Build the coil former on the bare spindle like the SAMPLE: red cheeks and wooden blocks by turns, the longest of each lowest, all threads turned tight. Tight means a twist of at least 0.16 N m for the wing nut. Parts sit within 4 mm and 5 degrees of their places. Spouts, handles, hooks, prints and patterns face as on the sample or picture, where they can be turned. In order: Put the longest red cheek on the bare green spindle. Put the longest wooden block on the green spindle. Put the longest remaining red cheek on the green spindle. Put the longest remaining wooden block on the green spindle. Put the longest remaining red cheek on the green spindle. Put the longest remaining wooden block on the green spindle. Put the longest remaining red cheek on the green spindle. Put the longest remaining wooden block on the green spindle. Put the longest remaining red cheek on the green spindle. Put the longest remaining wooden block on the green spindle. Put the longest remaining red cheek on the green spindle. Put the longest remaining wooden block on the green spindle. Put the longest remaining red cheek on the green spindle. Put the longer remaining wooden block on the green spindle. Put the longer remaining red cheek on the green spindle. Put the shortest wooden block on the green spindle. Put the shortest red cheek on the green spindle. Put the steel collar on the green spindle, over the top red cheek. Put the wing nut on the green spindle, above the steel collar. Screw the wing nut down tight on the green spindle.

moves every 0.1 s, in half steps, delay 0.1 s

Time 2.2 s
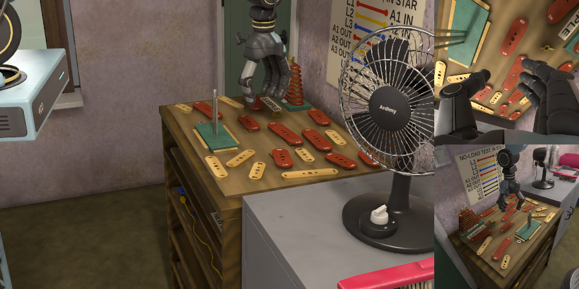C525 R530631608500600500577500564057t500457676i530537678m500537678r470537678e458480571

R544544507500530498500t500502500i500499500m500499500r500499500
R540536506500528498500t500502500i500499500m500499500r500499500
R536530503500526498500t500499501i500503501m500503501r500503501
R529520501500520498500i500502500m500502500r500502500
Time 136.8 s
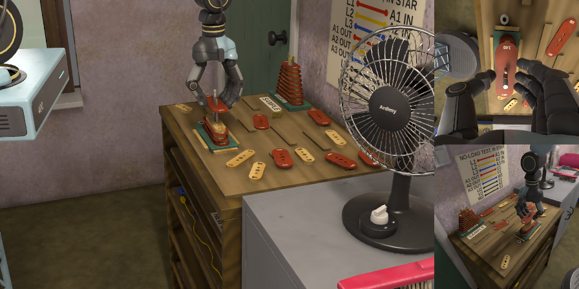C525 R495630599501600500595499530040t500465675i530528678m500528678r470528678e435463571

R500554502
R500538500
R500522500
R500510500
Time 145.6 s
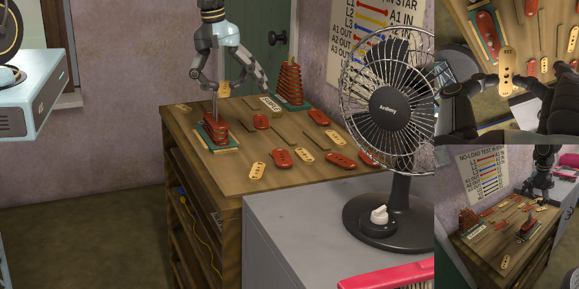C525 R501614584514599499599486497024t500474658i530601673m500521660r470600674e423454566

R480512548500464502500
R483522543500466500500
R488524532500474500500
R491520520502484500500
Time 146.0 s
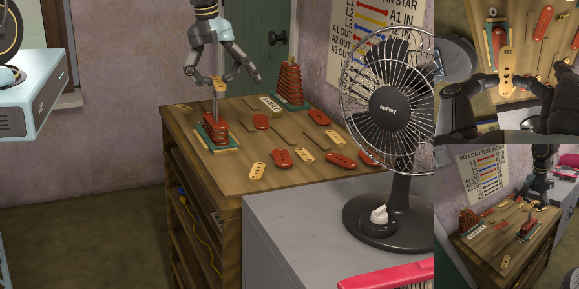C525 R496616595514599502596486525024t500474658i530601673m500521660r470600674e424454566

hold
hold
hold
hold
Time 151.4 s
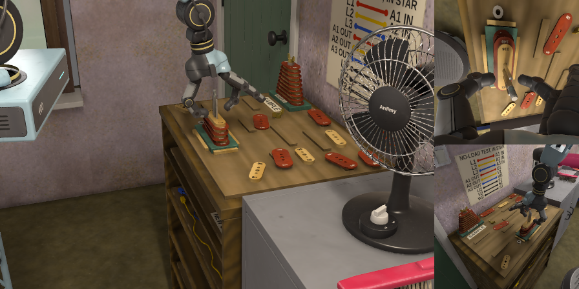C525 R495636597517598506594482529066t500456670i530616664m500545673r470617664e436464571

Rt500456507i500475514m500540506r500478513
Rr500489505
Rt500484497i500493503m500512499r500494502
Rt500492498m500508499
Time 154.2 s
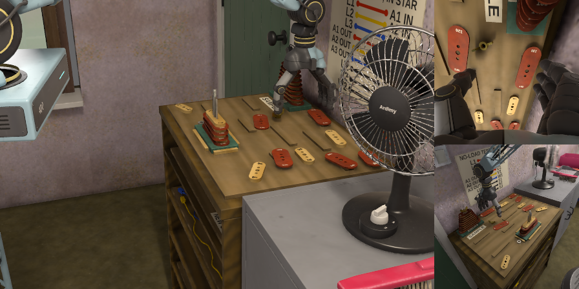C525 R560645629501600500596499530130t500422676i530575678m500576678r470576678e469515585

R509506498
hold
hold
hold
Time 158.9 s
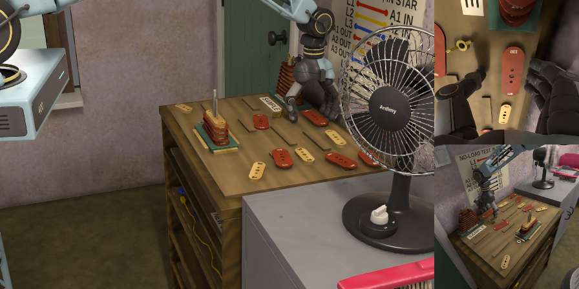C525 R566653630501600500596499530086t500445676i530554678m500554678r470553678e475527584

R504500501t500505500i500495500m500495500r500495500
R506498501t500505500i500495500m500495500r500495500
R506500501t500505500i500495500m500495500r500495500
R506500501t500505500i500495500m500495500r500495500
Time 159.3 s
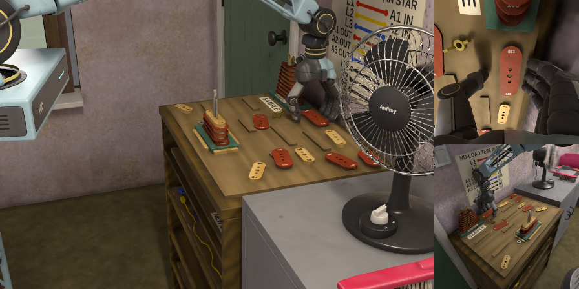C525 R567653630501600500596499530075t500450676i530548678m500548678r470547678e476528584

R506500501t500505500i500495500m500495500r500495500
R508500502t500507500i500495500m500495500r500495500
Rt500505500i500495500m500495500r500495500
R504500501t500505500i500495500m500495500r500495500
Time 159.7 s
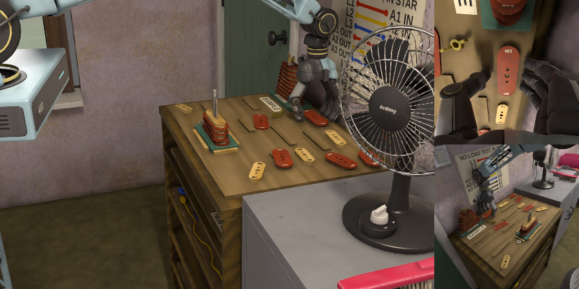C525 R569653631501600500596499530063t500456676i530541678m500542678r470541678e477530583

Rt500505500i500495500m500494500r500495500
Rt500501500i500499500m500499500r500499500
Rt500508498i500496499m500496499r500496499
Rt500516496i500492498m500492498r500492498
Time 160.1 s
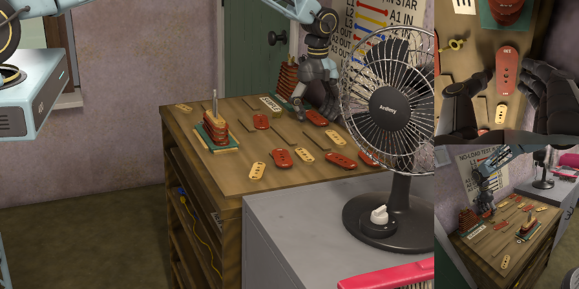C525 R569653631501600500596499530056t500459676i530538678m500538678r470537678e477530583

Rt500518496i500491498m500491498r500490498
R502502500500498500500t500498501i500501501m500501501r500502501
R504502501t500496502i500502501m500502501r500502501
Rt500499501i500500501m500500501r500500501
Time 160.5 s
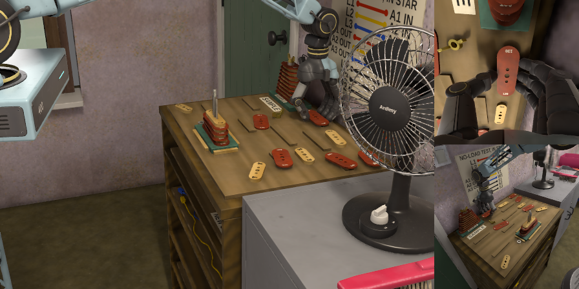C525 R569653631501600500595499530043t500467674i530533677m500533678r470533678e477531583

Rt500505500i500497500m500497500r500497500
Rt500507499i500496500m500496499r500496499
R500502500t500507499m500496499r500496499
Rt500507499i500496499m500496499r500496499
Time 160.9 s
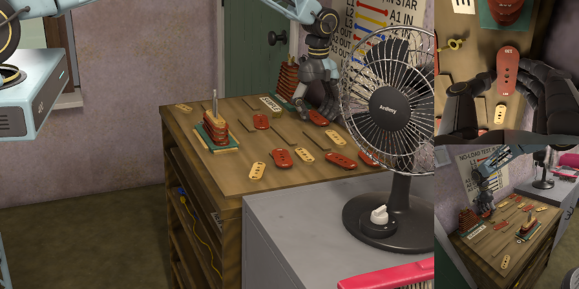C525 R569653631501600500595499530041t500468675i530532678m500532678r470532678e477531583

hold
hold
R500492500
R498478500
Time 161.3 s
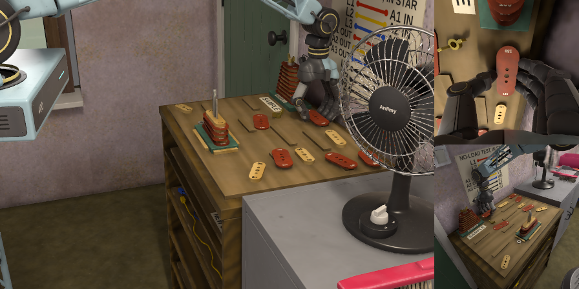C525 R569653631501600500595499530040t500468675i530531678m500531678r470531678e477531583

R491452496r500496500
R476432490
R455420481
R437422472
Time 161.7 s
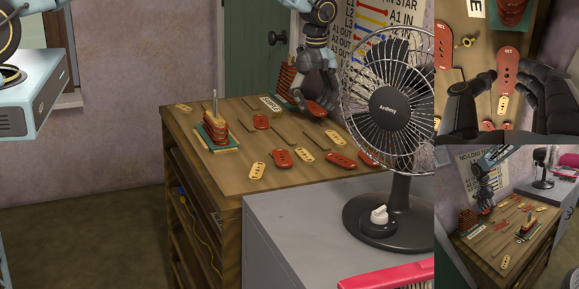C525 R566643630501600501595499530040t500468676i530531678m500531678r470531678e475522583

R426426467e440386499
R418434465
R415440462
R413444462
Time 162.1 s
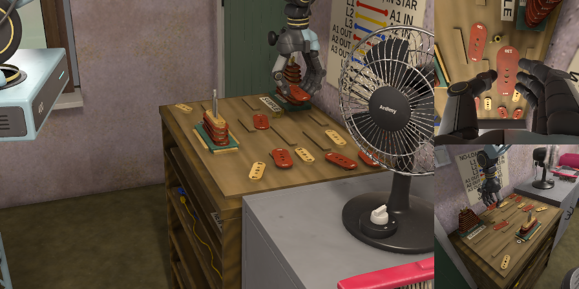C525 R549627622502600501595498530040t500468676i530531678m500531678r470531678e460493581

R411446461497500503500t500508498i500496500m500496500r500496499
R411450461
R408454463
R407456460e434426475
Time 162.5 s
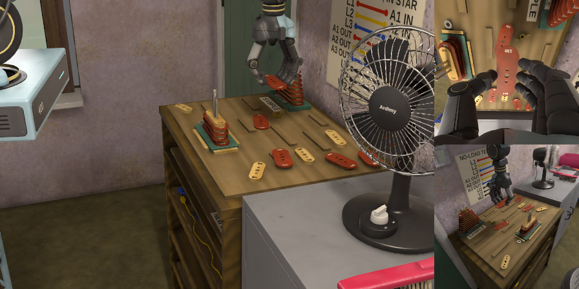C525 R533618615501600500595499531039t500469675i530531678m500531678r470531678e450479577

R403462459e434432475
R404470457e437438472
R402482457e443446471
R403496459499500504500e449454475
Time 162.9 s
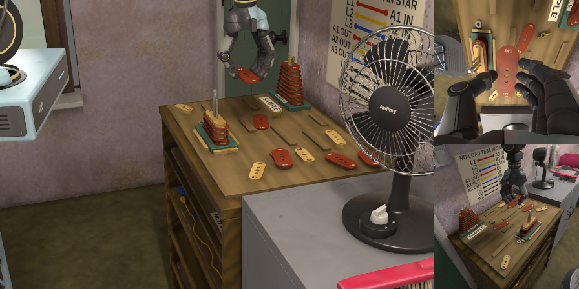C525 R511610606501600500595499530039t500469676i530531678m500531678r470531678e434461570

R412514464
R429528470
R454530478498500501500
R472524487
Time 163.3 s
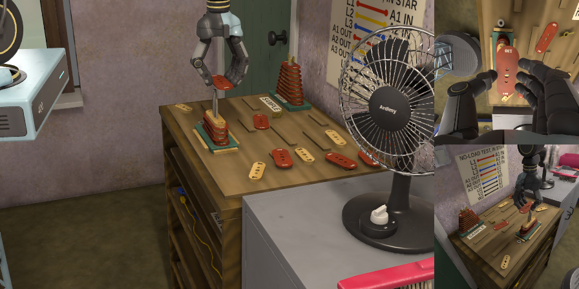C525 R497614600500600500595500530039t500469676i530531678m500531678r470531678e428457567

R487512495
R496504499
hold
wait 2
R500502500
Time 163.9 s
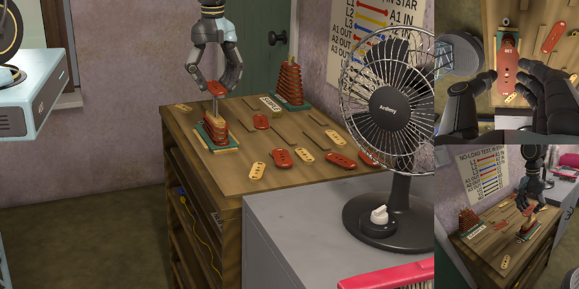C525 R494616599500600499595500531039t500469676i530531678m500531678r470531678e428457567

R500506500
R500510500
R500510500
R500510500
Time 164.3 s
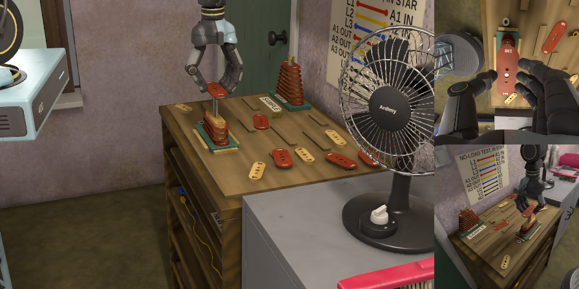C525 R494618599500600499595500531039t500469676i530531678m500531678r470531678e429458568

R500512500
R500512498
R500512498
R500510500
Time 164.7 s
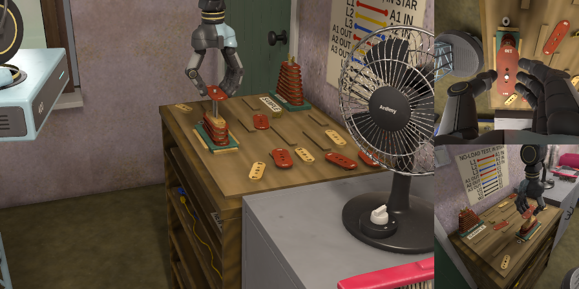C525 R494620599500600499595500531039t500469676i530531678m500531678r470531678e430459569

R500512500
R500512500
R500512500
hold
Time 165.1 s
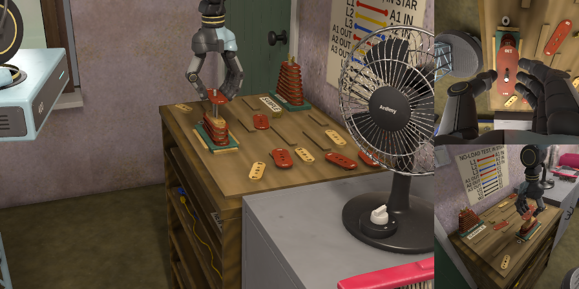C525 R494623599500600499595500531039t500469676i530531678m500531678r470531678e431460570

hold
hold
R500508498
R500520498
R500538500
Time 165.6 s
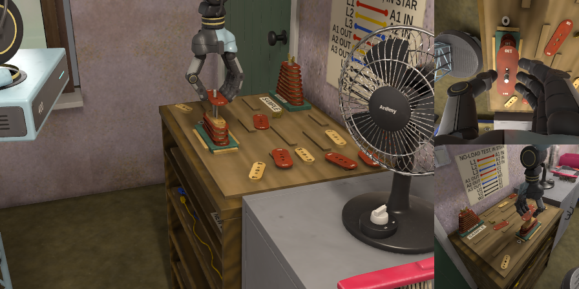C525 R494624599500600499595500531039t500469676i530531678m500531678r470531678e433462571

R500548500
R500550500502500500500
R500542500
R500530498
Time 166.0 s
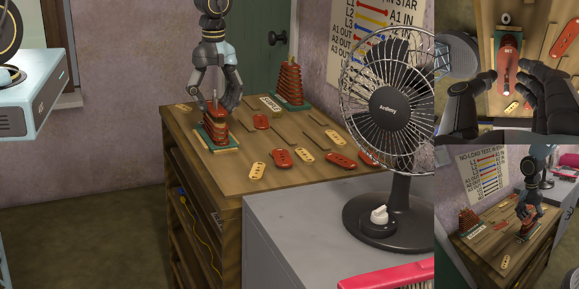C525 R494633599500600499595501531039t500469676i530531678m500531678r470531678e437466573

R498518500
R500508500
hold
hold
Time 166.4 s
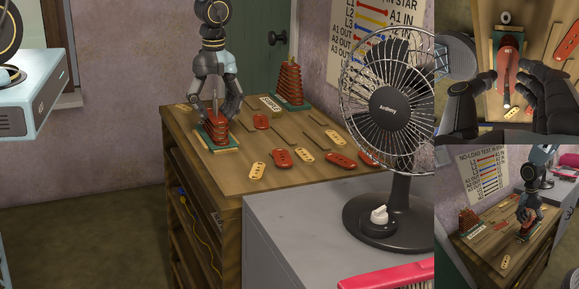C525 R494637599499600500595500531039t500469676i530531678m500531678r470531678e440468574

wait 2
Rt500504500i500501500m500499500r500501501
Rt500490505i500524504m500514504r500518505
Rt500464507i500551502m500531505r500553501
Rt500446502i500579485m500550501r500583482
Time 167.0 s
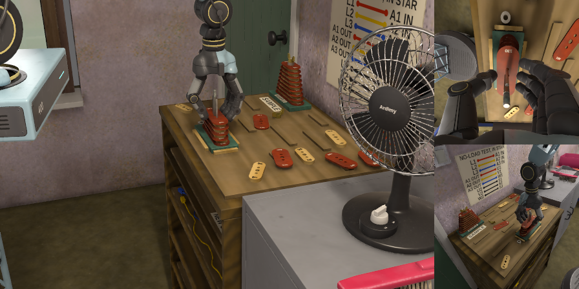C525 R494637599499600500595501531043t500467677i530536680m500534680r470535680e440468574

Rt500452497i500569476m500546496r500564481
Rt500469494
Rt500485495i500518486r500516489
Rt500491496r500511491
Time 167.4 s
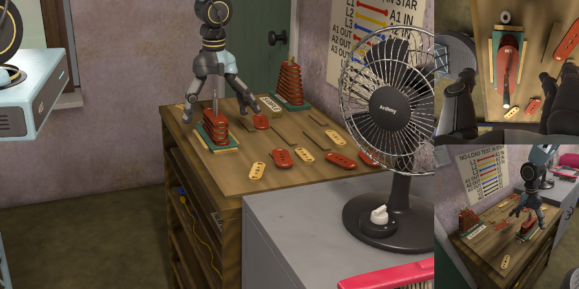C525 R495637599500600500595500531151t500414679i530620661m500588679r470614665e440468574

Rt500494497r500509493
R500492500t500500498m500497499
R502482499500498500500t500505499m500494499
R509466498500490500500t500509500m500491500
